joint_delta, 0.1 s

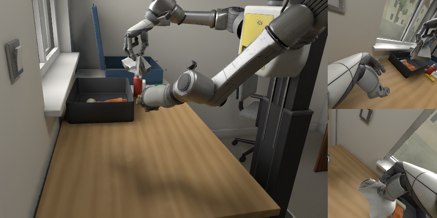R joints 83 39 -67 116 55 -92 86, 636 0 354, -1 0 -100, 100 8 -1, 2, tips 17 43 133, 27 61 135, 8 61 135, -11 47 60. L joints 92 77 -130 110 50 24 93, 601 234 240, -22 -75 -63, -96 28 0, 45, tips 14 -20 134, 26 -81 136, 7 -81 135, -11 -43 71. Torso joints 772. Base. Camera 791 1065 551, -24 -90 -36, -97 23 5

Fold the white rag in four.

R505495501487500503493498t502524490i496487495m498488494r500500500 L484507521499495495510499t500500500i500499500m500499500r500500500 T499 B500500500
